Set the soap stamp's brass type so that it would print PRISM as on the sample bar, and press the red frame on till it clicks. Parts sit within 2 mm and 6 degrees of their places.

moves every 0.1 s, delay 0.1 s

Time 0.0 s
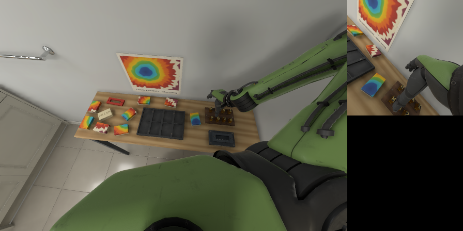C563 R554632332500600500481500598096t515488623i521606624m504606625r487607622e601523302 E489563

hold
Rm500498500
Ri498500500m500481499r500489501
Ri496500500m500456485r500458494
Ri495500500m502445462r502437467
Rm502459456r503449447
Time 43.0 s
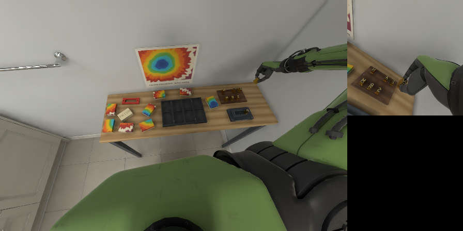C563 R623624372499600500487500599007t515531624i515561625m507544563r490542556e611532294 E489563

R499481499e500479501
R499486499e500484501
R500492500e500492501
R500498500
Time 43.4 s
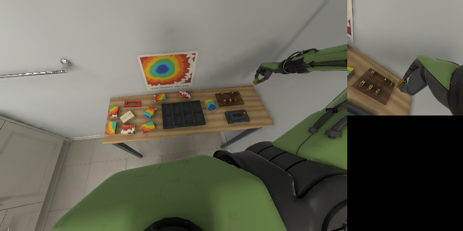C563 R623625372500600500488500599007t515531624i515561625m507544563r490542556e611533294 E489563

hold
hold
hold
hold
B500500495
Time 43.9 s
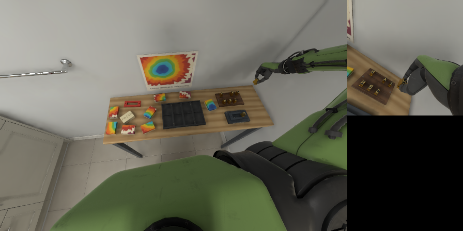C563 R623625372500600500488500599007t515531624i515561625m507544563r490542556e611533294 E489563

B500500481
R501499499 B500500464
R503499498 B500500455
B500500458
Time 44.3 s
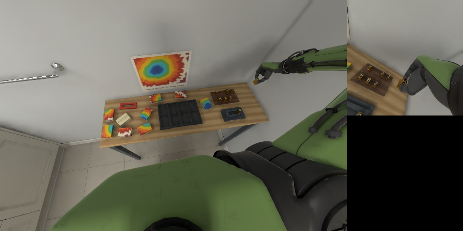C563 R624625372500600499488501599007t515531624i515561625m507544563r490542556e611533293 E489563

B500500474
R497499501
hold
hold
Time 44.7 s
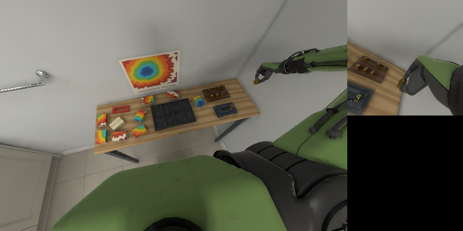C563 R623625372500600500488500599007t515531624i515561625m507544563r490542556e611533294 E489563

R499500500
hold
hold
hold
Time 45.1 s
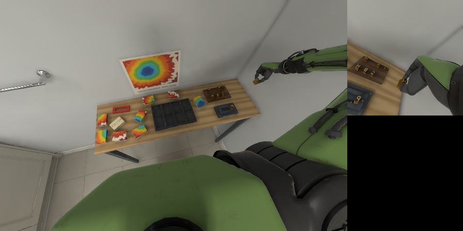C563 R623625372500600500488500599007t515531624i515561625m507544563r490542556e610533294 E489563

R499499501
hold
hold
R504505494503503501500
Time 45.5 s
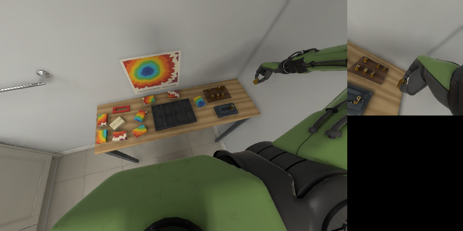C563 R623625372500600500488500599007t515531624i515561625m507544563r490542556e611532294 E489563

R508510488506507502500
R511515483508511503500
R511518481510514504500
R509519481510516503500
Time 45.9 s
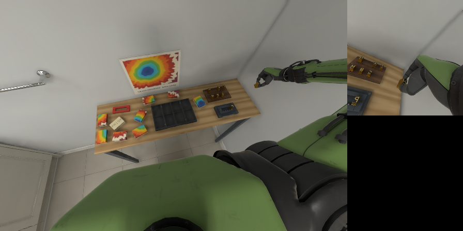C563 R627631366497599511503489599007t515531624i515561625m507544563r490542556e618539283 E489563

R505517484510516503500
R502514487510516503500
R500512489510517503500
R499511491509517503500
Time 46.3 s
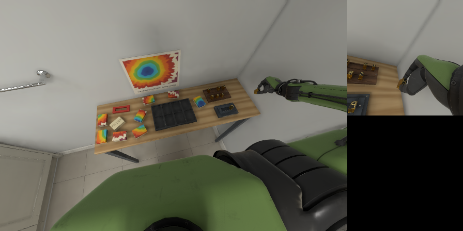C563 R629637361497596526528476593007t515531624i515561625m507544563r490542556e624551268 E489563

R498509492508517503500
R497507494507517503500
R497506495506518503500
R498505496506518503500
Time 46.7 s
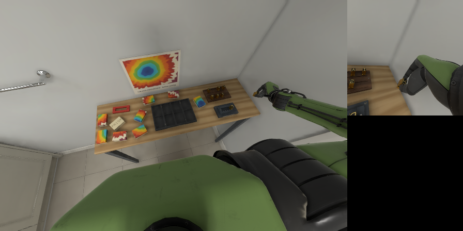C563 R628641359501593537552468579007t515531624i515561625m507544563r490542556e624565259 E489563

R498504497505518503500
R498504498505518503500
R497504500504518504500
R497503500503518504500
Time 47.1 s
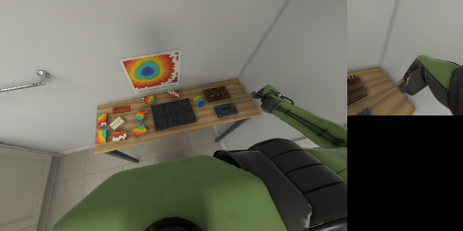C563 R628643358507591542573467560007t515531624i515561625m507544563r490542556e620580255 E489563

R498502500502518504500
R498502500502518505500
R498503500501519506500
R498503499501519506500
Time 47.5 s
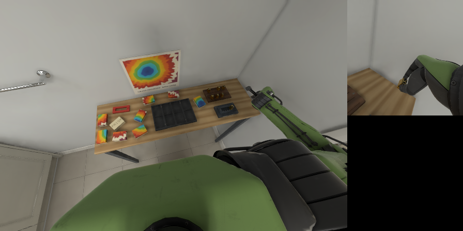C563 R627644358511590542589472537007t515531624i515561625m507544563r490542556e614593257 E489563

R497504499500518506500
R496504500500517507500
R496504500500517507500
R496504500499518507500
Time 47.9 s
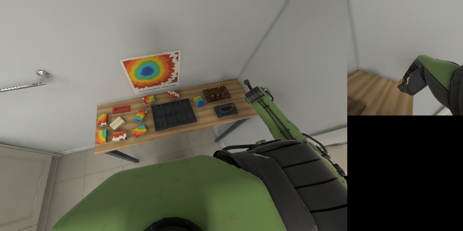C563 R626646358512591539597480515007t515531624i515561625m507544563r490542556e608600260 E489563

R495505500498518508500
R494505500498517508500
R494505501498517508500
R493505501498517508500
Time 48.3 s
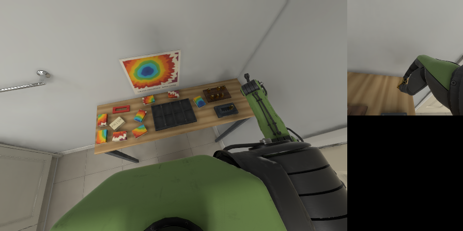C563 R623649358511594533599493487007t515531624i515561625m507544563r490542556e598607271 E489563

R492505501498517508500
R492505501498517508500
R491506502497517508500
R491506501497518507500
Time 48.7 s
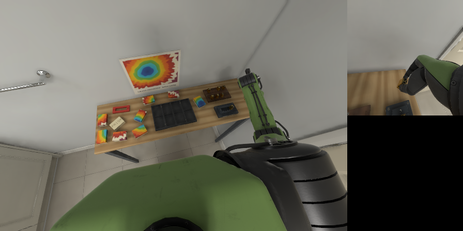C563 R620652358508596527592503462007t515531624i515561625m507544563r490542556e591608280 E489563

R491506501497518507500
R489506501497518507500
R488505502497517506500
R488505501496517506500
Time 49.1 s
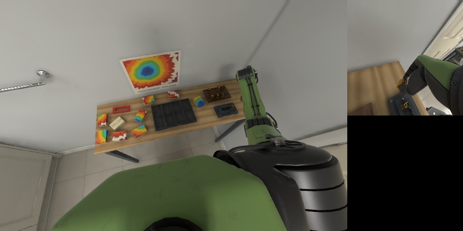C563 R615654359504598521578510439007t515531624i515561625m507544563r490542556e584607290 E489563

R487506500495518506500
R487506499495518505500
R486506499495518504500
R485505498495518504500
